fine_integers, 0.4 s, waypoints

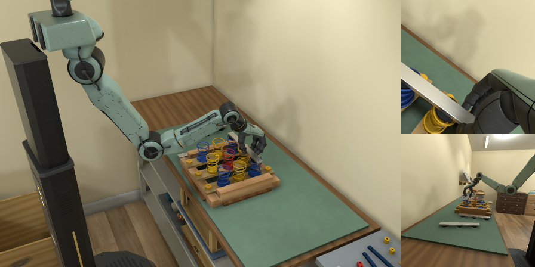R 659 -233 153, 1 2 -100, 99 -13 1, 22, tips 20 35 149, 28 76 150, 5 76 150, -16 75 145. Camera -312 -1288 1112, 48 71 -52, 83 -56 -1
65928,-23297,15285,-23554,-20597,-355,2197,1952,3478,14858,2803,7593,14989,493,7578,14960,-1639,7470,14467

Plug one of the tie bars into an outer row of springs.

65816,-23232,15066,-23497,-20543,-418,2351,1952,3372,14859,2796,7697,14988,529,7687,14962,-1644,7571,14468
